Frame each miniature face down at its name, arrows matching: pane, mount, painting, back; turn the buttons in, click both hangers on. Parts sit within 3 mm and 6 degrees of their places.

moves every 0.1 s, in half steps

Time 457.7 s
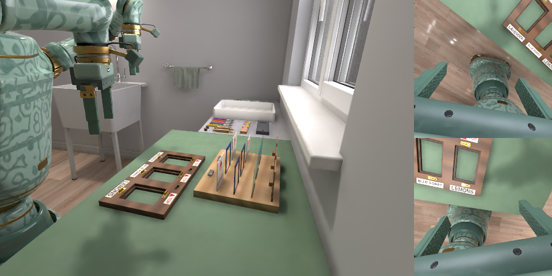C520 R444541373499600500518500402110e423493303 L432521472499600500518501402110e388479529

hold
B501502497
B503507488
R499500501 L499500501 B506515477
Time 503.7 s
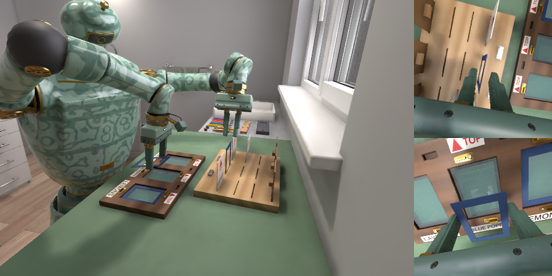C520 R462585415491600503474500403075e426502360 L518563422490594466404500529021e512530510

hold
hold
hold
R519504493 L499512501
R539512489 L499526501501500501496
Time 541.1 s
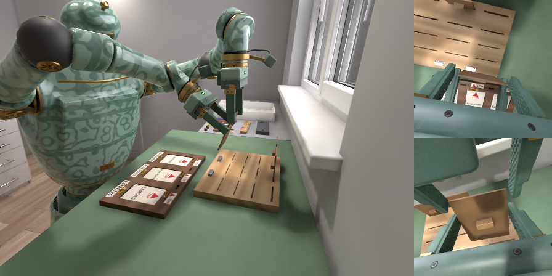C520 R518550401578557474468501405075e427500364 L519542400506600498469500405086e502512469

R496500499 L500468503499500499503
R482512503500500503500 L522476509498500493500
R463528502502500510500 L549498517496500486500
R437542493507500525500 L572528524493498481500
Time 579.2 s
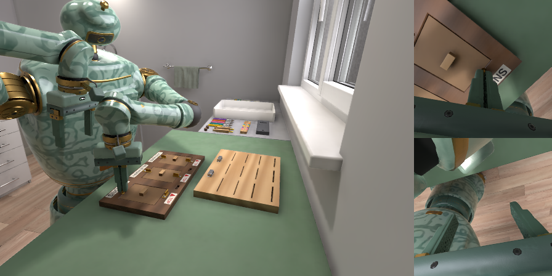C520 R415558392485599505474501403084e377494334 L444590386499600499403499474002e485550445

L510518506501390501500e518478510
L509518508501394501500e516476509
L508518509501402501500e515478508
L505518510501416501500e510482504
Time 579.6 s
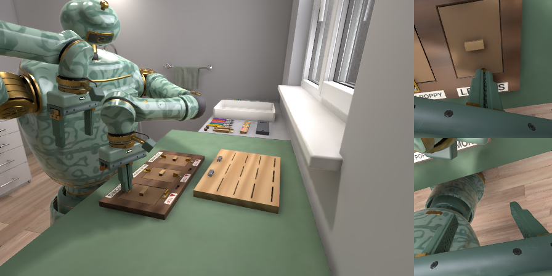C520 R415557392485599505474501403084e377494334 L446591388499600498449498414002e489543447

L502518507503436503500e507488504
L502516504503464503500e503498503
L500514503501486501500
L500510500501498501500
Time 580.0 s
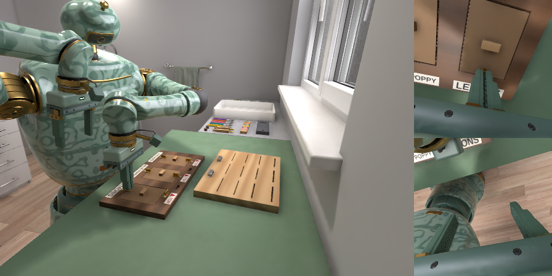C520 R415557391485599505474501403084e377494334 L446591389499600499476499403002e490540448

L500506500501502501512
hold
hold
hold
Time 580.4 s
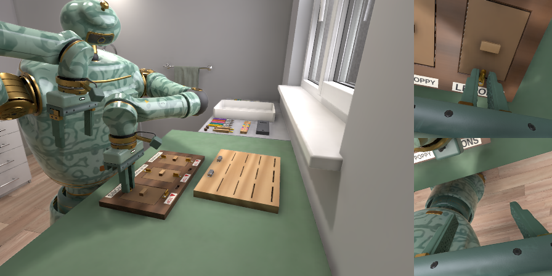C520 R416558391485599505474501403084e377494334 L446592389499600500475500403014e490540448

L499494501
L503482500500506500500
L508470499500516500500
L524478497500542500503
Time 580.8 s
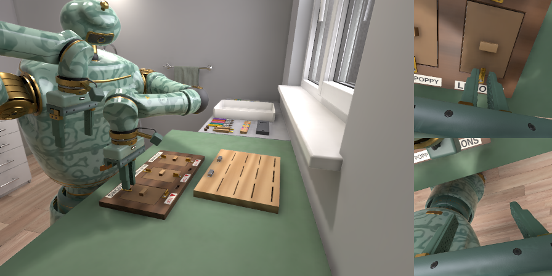C520 R416557391485599505474501403084e377494334 L447588389498600500470500405014e490538448

L542492495499572499500e508528512
L555500495501590499500e507542514
L558500495501596499500e504540514
L556500494501600499500e501538511
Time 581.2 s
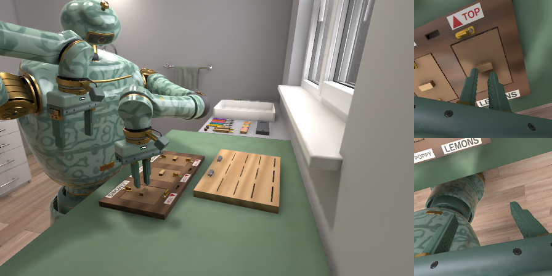C520 R416558391485599505474501403084e377494334 L456587387499600500426499433017e492545451

L558500495500600497500e499536510
L555500495500592497500e496534507
L549498496501582499500e498522506
L535500496500564500500e499510504
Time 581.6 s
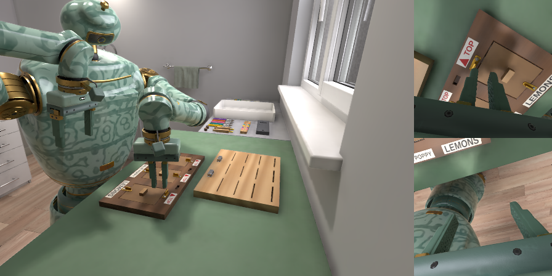C520 R416557391485599505474501403084e377494334 L470587386500600500400500505017e491552452

L522500496499542499500e502502504
L511498499500520497500
L503498500
L500500500500502500500
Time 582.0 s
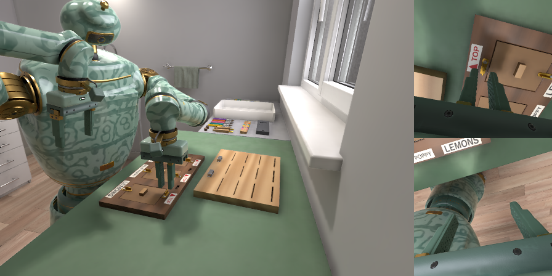C520 R416558391485599505474501403084e377494334 L473587385500600500403500525017e491552453

L497500500
hold
L499500501
L500508500500498500500
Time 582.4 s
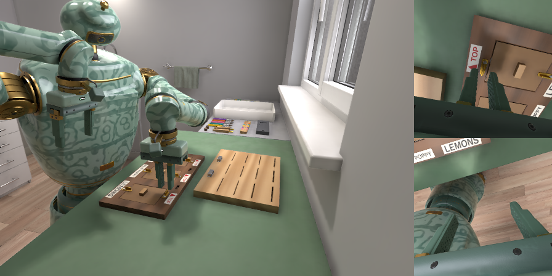C520 R416557391485599505474501403084e377494334 L473587385500600500403500525017e491552453

L499518499499496501497
L497520500
L497518500499498501486
L499512499500498500500
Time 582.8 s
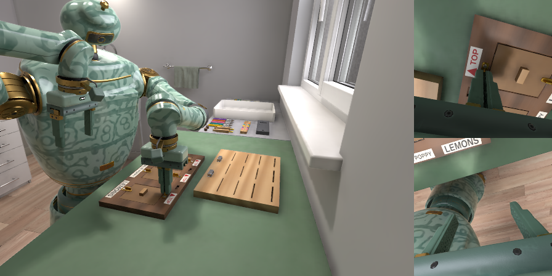C520 R416557391485599505474501403084e377494334 L473591385499600499403499523002e491555453

hold
L499514499
L499518499500496500500
L497520500501476501500
L494520500501450501500
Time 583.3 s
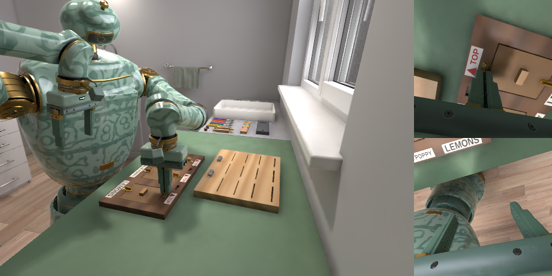C520 R415557392485599505474501403084e377494334 L473591385499600499401500516002e491554453

L490520499501426501500e503498503
L490520496500410500500e504494501
L488520495500400500500e504488498
L491520492499394501500e504486498
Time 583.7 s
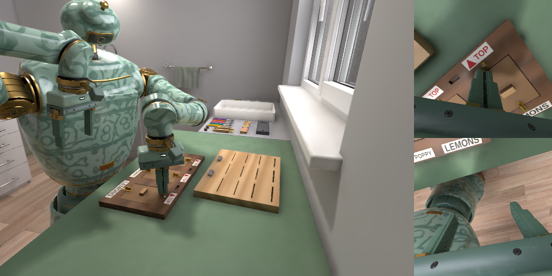C520 R415557392485599505474501403084e377494334 L471591385500600500407500463002e492550453

L492520491499394501500e503486497
L494518489499402501500e501486496
L496518489499418501500e498490496
L499518492499438501500e497496497
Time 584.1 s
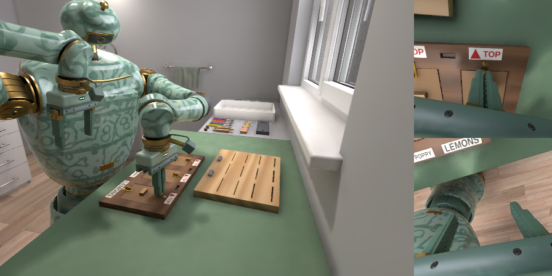C520 R415557392485599505474501403084e377494334 L469591383499600499463499407002e493544452

L500516494500464500500
L501514499
L501510499500498500500
L500506500500502500512
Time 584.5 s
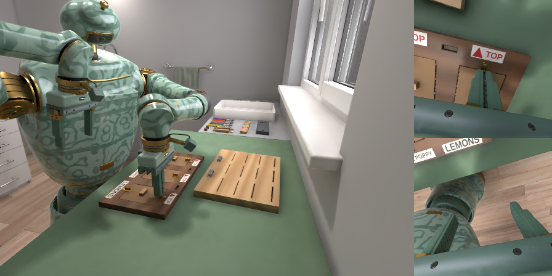C520 R415558392485599505474501403084e377494334 L469591383499600499476499403002e493543451

hold
hold
L500500500
L500496503500500500503
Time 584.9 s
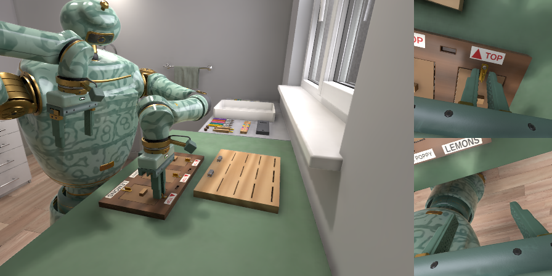C520 R416557391485599505474501403084e377494334 L469592382499600500476499403014e492543451

L503482505
L511468515500500500510
L533470545
L556480576500502500512
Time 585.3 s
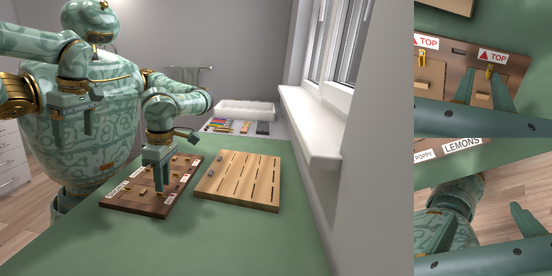C520 R415557391485599505474501403084e377494334 L472587387500600499475499403027e496540456

L571486595e560500596
L576486602501502501507e555502604
L576488604e545498606
L577486606e537496610
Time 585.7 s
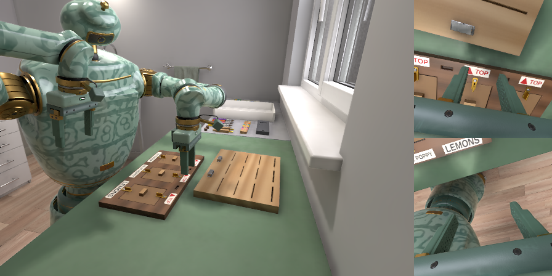C520 R416557391485599505474501403084e377494334 L488584408499600499474499403046e508540478

L577486606e525496610
L576488602501502499500e517496608
L571488598e508498600
L562492587e501500586
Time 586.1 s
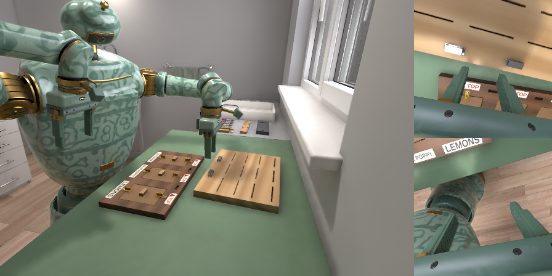C520 R416557391485599505474501403084e377494334 L505581430500600499473499404046e512539501

L543504560e498506557
L525516532503500500500
L511514515
hold
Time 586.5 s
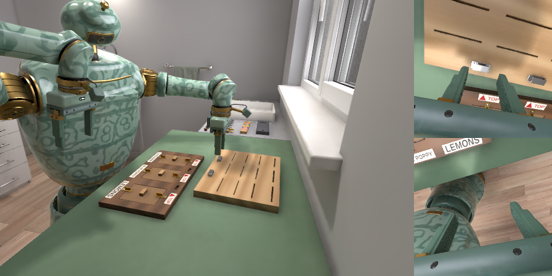C520 R416558391485599505474501403084e377494334 L511583438500600500473500404046e512541510

hold
hold
L500516503500502500495
L502532504500504500493
